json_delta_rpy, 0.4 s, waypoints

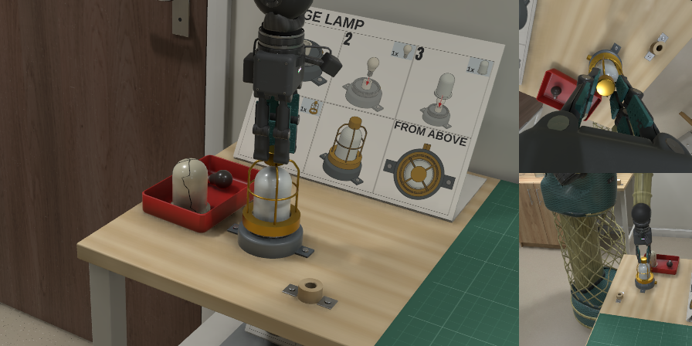R 641 -357 164, 1 0 -100, -82 -57 0, 29. Camera -117 -1219 678, 58 69 -44, 78 -63 5

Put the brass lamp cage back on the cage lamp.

{"arm": {"position": {"x": 0.1, "y": 0.1, "z": 0.1}, "rotation": {"roll": 0.0, "pitch": 0.0, "yaw": 4.2}, "grip": 0.38}}
